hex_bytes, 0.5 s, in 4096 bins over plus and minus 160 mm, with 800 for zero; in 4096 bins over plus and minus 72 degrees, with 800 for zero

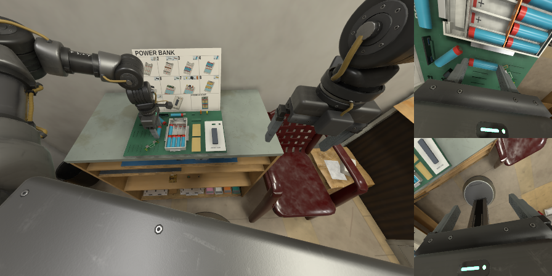R 203 259 177, 0 100 0, 98 0 -21, 110. L -235 513 413, 0 100 0, 4 0 -100, 64. Base. Camera 1430, 0 81 58, 100 0 0

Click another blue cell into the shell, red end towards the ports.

80080080080080080000083280273E800800800807800800800
